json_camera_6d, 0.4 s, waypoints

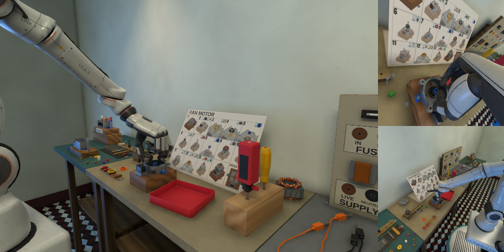R -130 134 861, 5 98 17, 100 -4 -4, 3, tips 25 48 155, 26 85 157, 9 61 105, -14 57 93, -30 56 84. Base. Camera 366, -1 -99 -17
{"arm": {"position": [-0.130, 0.134, 0.861], "rotation": [0.031, -0.171, 0.985, 0.998, -0.040, -0.039], "gripper": 0.003, "thumb": [0.025, 0.048, 0.155], "index": [0.026, 0.085, 0.157], "middle": [0.009, 0.061, 0.105], "ring": [-0.014, 0.057, 0.093], "little": [-0.030, 0.056, 0.084]}, "base": [0.000, 0.000, 0.000]}

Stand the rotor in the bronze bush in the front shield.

{"arm": {"position": [-0.193, 0.067, 0.989], "rotation": [0.027, -0.170, 0.985, 0.997, -0.069, -0.040], "gripper": 0.005, "thumb": [0.025, 0.048, 0.155], "index": [0.025, 0.086, 0.156], "middle": [0.008, 0.062, 0.105], "ring": [-0.014, 0.058, 0.093], "little": [-0.030, 0.056, 0.085]}, "base": [0.000, 0.000, 0.000]}
